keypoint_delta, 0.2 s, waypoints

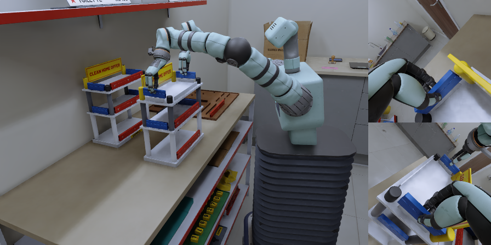R -7 304 1256, 2 100 -1, -41 0 -91, 6, tips 13 29 105, 18 48 106, 4 48 105. L -129 304 1003, -1 100 0, 45 1 89, 6, tips 13 -29 104, 18 -47 105, 3 -48 105. Base. Camera 1507, -2 40 91, 100 5 0

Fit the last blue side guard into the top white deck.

R500505499498501495503501506t501509498i500494498m500498499 L500506499498499495503499506t501493498i499505498m500502499 B500500500
